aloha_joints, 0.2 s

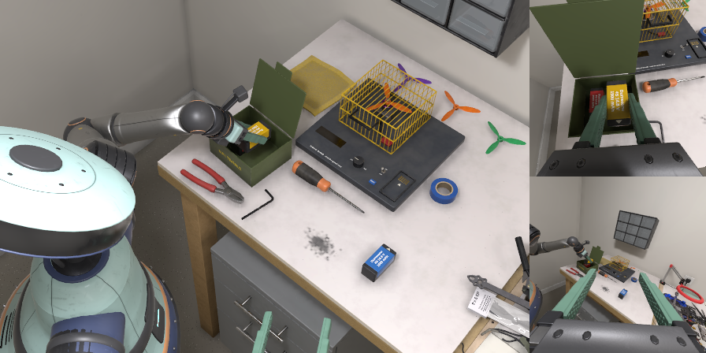R joints 38 26 9 127 -80 84 -21, 379 -112 376, 26 96 -11, 96 -24 15, 80. L joints -34 48 43 138 -147 88 49, 331 503 108, 51 42 -75, 65 -76 2, 35. Torso joints 381. Camera 312 -649 1445, 2 61 -79, 100 -4 0
[-0.594, 0.829, 0.753, 2.411, -2.561, 1.539, 0.858, 0.44, 0.655, 0.458, 0.159, 2.210, -1.395, 1.462, -0.374, 1.00, 0.381]

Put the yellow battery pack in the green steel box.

[-0.608, 0.833, 0.718, 2.387, -2.597, 1.494, 0.871, 0.35, 0.651, 0.457, 0.160, 2.211, -1.395, 1.462, -0.376, 1.00, 0.382]
